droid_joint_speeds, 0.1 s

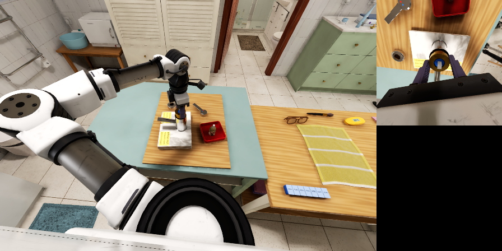R joints -70 105 89 116 -105 -85 -159, 670 80 163, 0 0 -100, -91 -41 0, 47. Torso joints 635. Camera 245 7 619, 61 6 -79, 9 -100 0

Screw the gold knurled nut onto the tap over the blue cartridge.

[0.01, -0.02, 0.03, 0.00, 0.03, 0.01, -0.01, 0.66, 0.000]
